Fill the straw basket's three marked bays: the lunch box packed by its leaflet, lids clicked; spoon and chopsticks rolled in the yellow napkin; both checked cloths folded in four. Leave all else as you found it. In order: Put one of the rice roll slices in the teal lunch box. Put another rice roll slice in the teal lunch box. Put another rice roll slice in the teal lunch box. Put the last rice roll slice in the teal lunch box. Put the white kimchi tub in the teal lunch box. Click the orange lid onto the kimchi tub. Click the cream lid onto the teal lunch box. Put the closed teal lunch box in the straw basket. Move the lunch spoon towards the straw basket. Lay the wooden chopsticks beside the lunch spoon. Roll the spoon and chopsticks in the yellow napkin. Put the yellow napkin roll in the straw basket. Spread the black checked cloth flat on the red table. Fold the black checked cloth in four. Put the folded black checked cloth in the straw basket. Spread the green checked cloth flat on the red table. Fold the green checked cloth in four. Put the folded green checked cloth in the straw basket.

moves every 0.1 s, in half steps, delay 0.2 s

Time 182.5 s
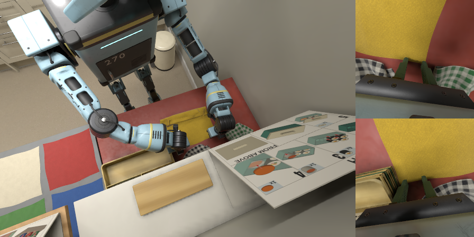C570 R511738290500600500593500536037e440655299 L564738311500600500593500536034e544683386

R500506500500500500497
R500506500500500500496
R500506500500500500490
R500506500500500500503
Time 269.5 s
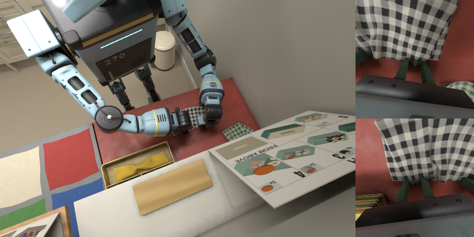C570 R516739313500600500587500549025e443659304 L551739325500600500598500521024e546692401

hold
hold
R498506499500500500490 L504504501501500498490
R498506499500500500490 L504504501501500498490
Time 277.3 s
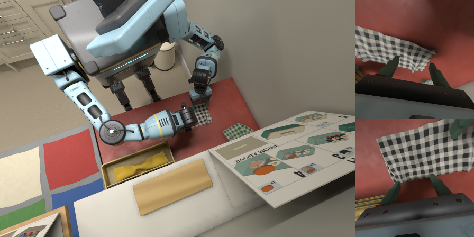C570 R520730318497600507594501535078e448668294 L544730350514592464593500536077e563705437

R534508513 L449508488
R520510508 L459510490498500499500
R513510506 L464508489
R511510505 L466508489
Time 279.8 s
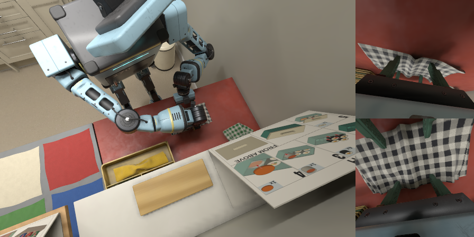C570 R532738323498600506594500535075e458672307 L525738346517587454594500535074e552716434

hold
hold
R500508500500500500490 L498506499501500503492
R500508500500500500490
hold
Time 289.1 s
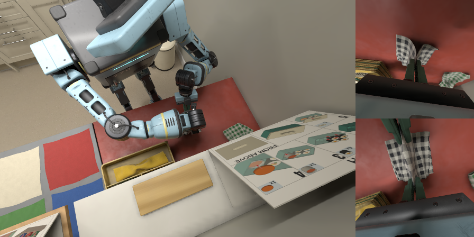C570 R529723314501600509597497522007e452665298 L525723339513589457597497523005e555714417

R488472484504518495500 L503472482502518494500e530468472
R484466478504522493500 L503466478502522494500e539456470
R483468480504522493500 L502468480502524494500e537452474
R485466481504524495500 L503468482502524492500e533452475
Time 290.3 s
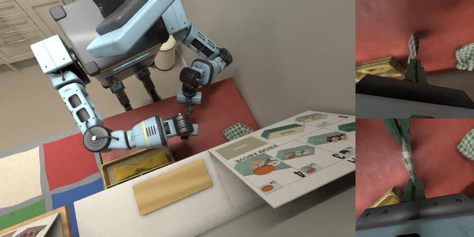C570 R522708306515598513598486488007e438660285 L526708330507589455598487488004e569694405

L500500500
hold
hold
hold
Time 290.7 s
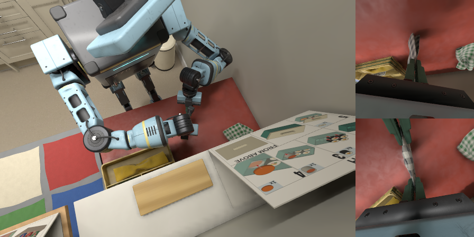C570 R522708306515598513598486488007e438660285 L526708330507589455598487488004e569694405

hold
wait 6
R488490492497514495500 L500490487498514493500
R478482485497530491500 L498482474497528489500
R472478481495534488500 L495478467496532486500
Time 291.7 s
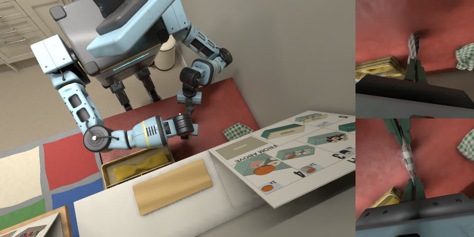C570 R522708306516598512598486487007e438660286 L526708329507589455598486487004e569694405

R472478483495532488500 L495478469496534486500
R474476484497532489500 L497476470495534488500
R474478482497534489500 L499476470495532488500
R472478481495534488500 L497478470495532488500
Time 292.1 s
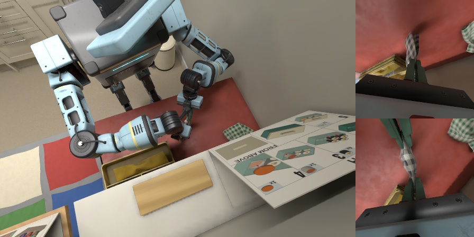C570 R516703302527596503590476464006e429658280 L525703323504587451590476464004e569691401

R472478481495532488500 L497478470495532488500
R472478481495532488500 L496478472495532488500
R470478480495532488500 L495480469494532486500
R467484471489532488500 L487486454490530486500
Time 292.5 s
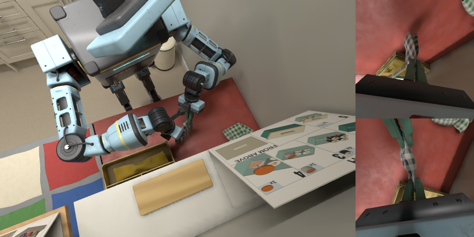C570 R510698298535593492576467444006e420656276 L525698316499586448576467444004e570687397

R464492460485530489500 L478492441483528486500
R462496455483528488500 L474494435481528486500
R462496455481528488500 L472494435481528486500
R462496455481528488500e461494492 L472492435479526487500
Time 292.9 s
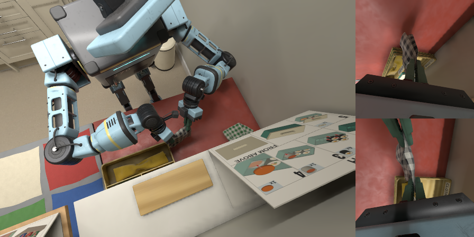C570 R503695290540588475557455431006e411655274 L521696305495581441557454432004e569685392

R462494455481528488500 L474492435479526487500
R460494454481528488500 L473494437481528486500
R462496453481526488500 L473494437481526488500
R468500446484516491500 L476498436482514490500
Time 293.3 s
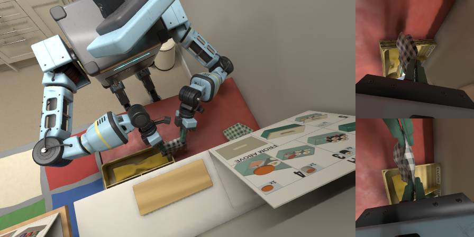C570 R494694280540579454536440429006e403654272 L515694290490573432537439429004e565685384

R475504438487504494500 L478504435485504493500
R478506435487500494500 L476506434487500494500
R478506435487500494500 L478506435487498494500
R478506435487498496500 L478504435487498494500
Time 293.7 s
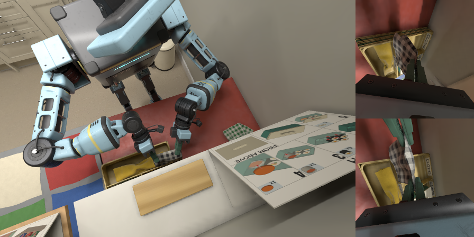C570 R487694268540570441525429434006e394656272 L510694276487565425525429434004e559686377

R480506435487498494490e457500503 L478504435487498496500
R480506435487500494500e459502504 L478506435487498496500
R482504436487500494500 L482506436487498494500
R498510439 L497510441490498497500
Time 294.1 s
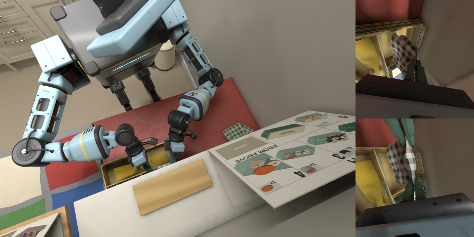C570 R482696253544562435523422441005e384657272 L505696261491558419523422441004e551687368

R513516443496500499500 L515516444
R523516446496500499500 L523516444496500499500
R523516446 L523516446
R521516446499500497500 L523516446498498499500
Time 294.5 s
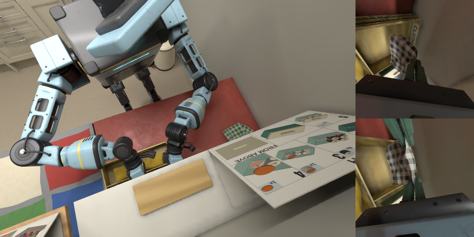C570 R483698240545558432521419445005e381659273 L505698248492554416521419446004e544686362

R522516448497498497500e521504498 L523516446
R521516446 L523518444496500499500
R520516448498500499500 L522516448
R516516463 L516514463
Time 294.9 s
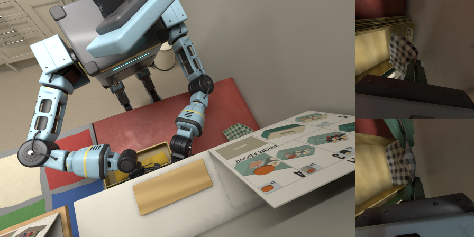C570 R488702228546556431521418447005e386661272 L510702236493553416520418447004e537683356

R508514480 L511514478
R505514485 L509514484
R506514487 L505514485
R504508493 L503508490
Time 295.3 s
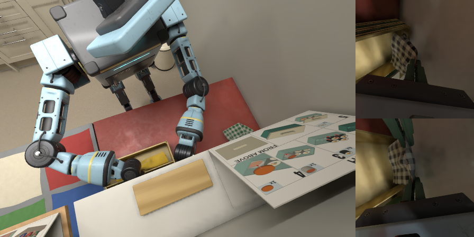C570 R490705220546556431521418447005e390663272 L513705229493552415520417448004e531679352

R501502498
L502500501
hold
hold
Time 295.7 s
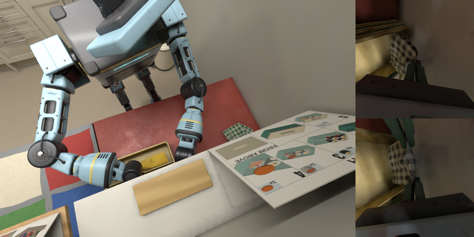C570 R491707219546556431521418447005e392664272 L514707227493552415520417448004e528679350

hold
hold
R500500500
hold
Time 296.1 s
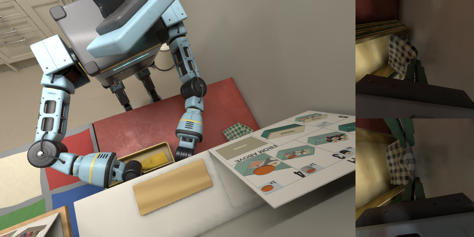C570 R491707219546556431521418447005e391664272 L514707227493552415520417448004e528679350

hold
hold
hold
hold
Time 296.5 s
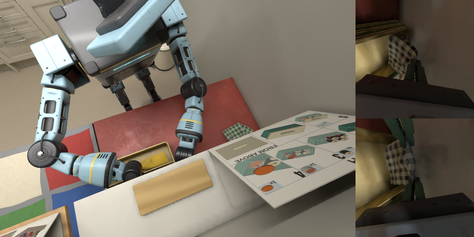C570 R491707219546556431521418447005e391664272 L514707227493552415520417448004e528679350

hold
hold
hold
hold
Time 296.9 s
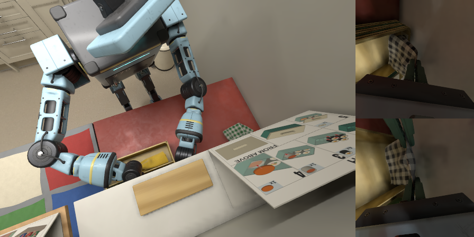C570 R491707219546556431521418447005e392664272 L514707227493552415520417448004e528679350

hold
hold
hold
hold
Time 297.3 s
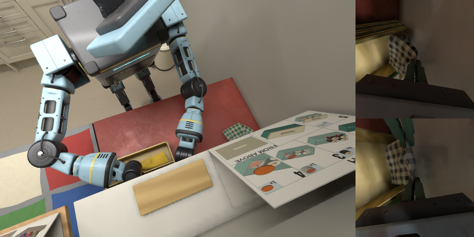C570 R491707219546556431521418447005e392664272 L514707227493552415520417448004e528679350

hold
hold
hold
hold
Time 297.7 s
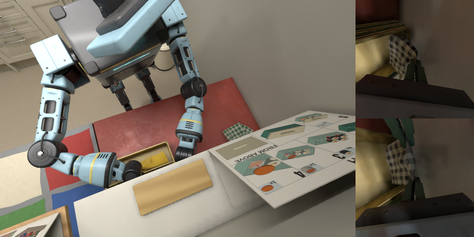C570 R491707219546556431521418447005e392664272 L514707227493552415520417448004e528679350

hold
R503502490496500499500 L503502490498500499500
R506506481 L506504481496498499500
R507508477497500497500 L505506476494498498500
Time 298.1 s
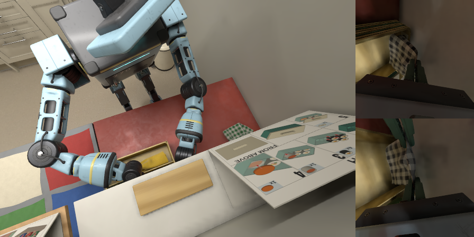C570 R491707218546555430520417448005e392664272 L514707227493552415520417448004e528679350

R506508481497500497500 L504508480
R498512499502500501500 L501512498502500501500
R493516517508500502500 L495516515510500503500
R491520522511500505500 L493520523513500504500
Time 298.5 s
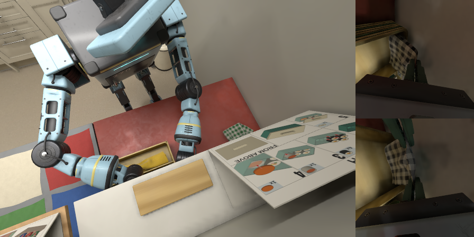C570 R492709214546553429519416449005e393665273 L515709223494550414520416450004e522676347

R492522525513500506500 L489520524513500504500
R490522526517500507500 L490524526515500507500
R489524530519500508500 L489526530519502508500
R486524531519500508500e496488499 L488524532519502508500
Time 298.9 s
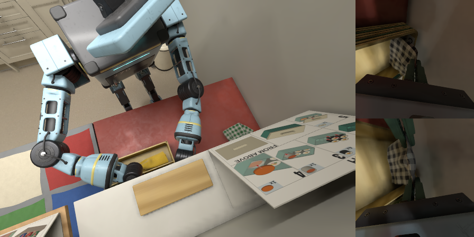C570 R490713219544561434522422442005e392666273 L513713228492558419523422442004e524678349

R486524531519500506500 L488524532519500508500
R489522528519500506500 L489524528519500506500
R490524524519500508500 L491524522519500506500
R492522520519500508500 L490522520519500506500
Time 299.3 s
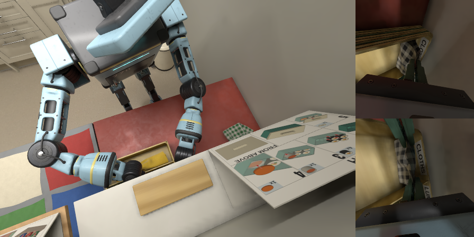C570 R488718226541572444526432432005e391664273 L510718234488568428527432432004e527680351

R492520520517500507500 L491522522517500505500
R491520522517500507500 L491520522517498505500
R490520524517500507500 L491520522517498505500
R492518520515500507500 L492518520515500505500
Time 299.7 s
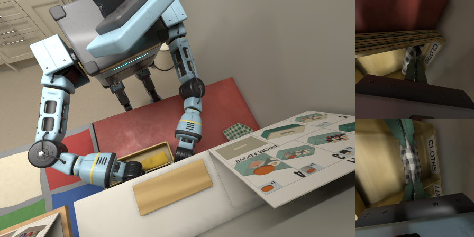C570 R486723231537581454530443423005e392664273 L508723239485576437530443423004e526680350

R492518519515500505500 L492520520515500505500
R492518520515500505500 L492518520515500505500
R492518520513500506500 L492518519513500504500
R494518519513500506500 L494518519513500506500
